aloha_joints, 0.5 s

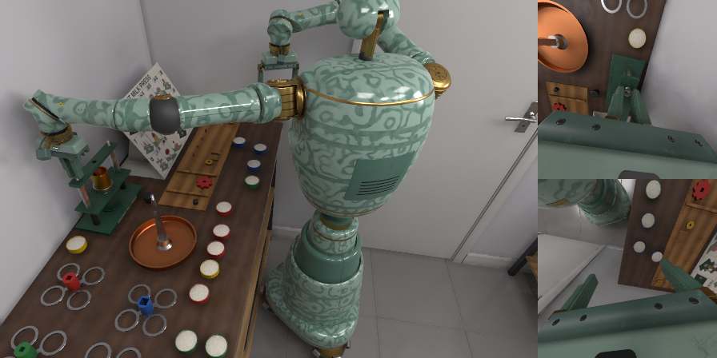R joints 123 -16 -95 81 -91 99 -116, 313 161 314, 0 -1 -100, 0 100 -1, 110. L joints 73 108 -80 43 136 -106 -58, 86 820 229, 0 0 -100, 46 89 0, 14. Torso joints 382. Base. Camera -765 526 892, 71 -23 -67, -28 -96 4
[1.278, 1.886, -1.393, 0.751, 2.375, -1.858, -1.014, 0.13, 2.154, -0.283, -1.661, 1.420, -1.586, 1.727, -2.026, 1.00, 0.382, 0.000, 0.000, 0.000]

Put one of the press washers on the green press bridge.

[1.293, 1.887, -1.435, 0.763, 2.378, -1.825, -1.024, 0.00, 2.153, -0.283, -1.661, 1.420, -1.586, 1.727, -2.027, 1.00, 0.382, 0.000, 0.000, 0.000]
